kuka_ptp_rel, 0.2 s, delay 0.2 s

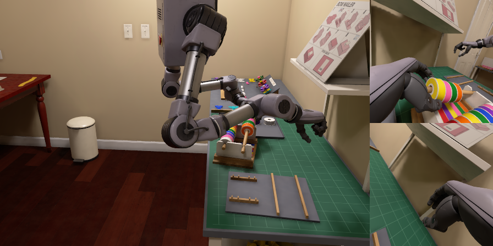R joints -27 27 134 13 -42 6, 410 -310 217, 42 0 -91, 88 25 41, 30, tips 15 24 124, 22 69 125, 5 69 126, -11 40 66, -27 38 59. L joints -14 12 112 81 -71 -20, 335 91 132, -27 -78 -57, -84 47 -26, 52, tips 15 -12 124, 23 -79 125, 5 -79 125, -12 -43 56, -28 -40 51. Torso joints 521. Base. Camera -200 -1217 670, 16 91 -38, 99 -17 0

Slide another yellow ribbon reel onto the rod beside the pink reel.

L: PTP_REL {A1 -0.01, A2 -0.01, A3 -0.05, A4 0.02, A5 0.01, A6 -0.06}
L: GRIP(54.1)
L: SET_thumb({thumb_x -0.1, thumb_y 2.6, thumb_z 0.0})
L: SET_index({index_x 0.0, index_y -1.5, index_z 0.0})
L: SET_middle({middle_x 0.0, middle_y -1.5, middle_z 0.0})
